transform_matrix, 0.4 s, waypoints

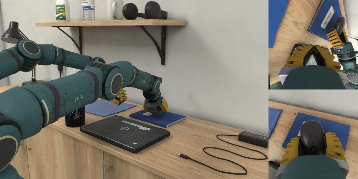R 855 52 54, 62 31 -72, 44 -90 0, 55. L 763 180 84, 20 -60 -78, 32 -71 63, 0. Camera -69 -655 410, 72 65 -23, 67 -74 0
right matrix: 0.647 0.440 0.622 0.855 0.316 -0.898 0.306 0.052 0.694 -0.001 -0.720 0.054; gripper: 0.055
left matrix: 0.927 0.319 0.195 0.763 0.371 -0.710 -0.598 0.180 -0.052 0.627 -0.777 0.084; gripper: 0.000

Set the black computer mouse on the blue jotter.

right matrix: 0.644 0.450 0.618 0.855 0.323 -0.893 0.314 0.052 0.693 -0.002 -0.721 0.054; gripper: 0.047
left matrix: 0.927 0.322 0.194 0.762 0.371 -0.705 -0.605 0.185 -0.058 0.632 -0.773 0.081
